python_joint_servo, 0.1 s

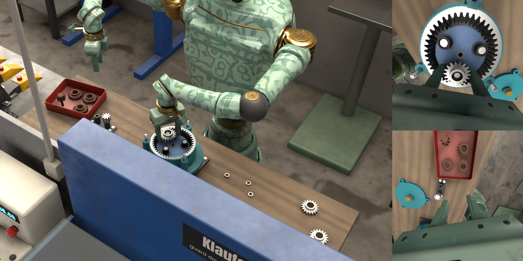R joints 72 89 -59 126 -126 118 60, 333 -400 222, 0 1 -100, -88 -47 -1, 42. L joints 91 6 -97 93 117 -101 -3, 406 -37 125, 0 2 -100, 85 -53 -1, 58. Torso joints 375. Base. Camera 1424 693 1404, -60 -37 -71, -54 84 3
right.servo_j([1.256, 1.549, -1.032, 2.205, -2.193, 2.065, 1.046])
right.gripper.move(0.042)
left.servo_j([1.594, 0.098, -1.691, 1.621, 2.040, -1.765, -0.056])
left.gripper.move(0.058)
torso.move(0.375)
base.move(0.000, 0.000, 0.000)

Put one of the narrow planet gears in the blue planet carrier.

right.servo_j([1.256, 1.549, -1.032, 2.206, -2.193, 2.065, 1.047])
left.servo_j([1.587, 0.097, -1.695, 1.620, 2.031, -1.761, -0.056])
left.gripper.move(0.048)
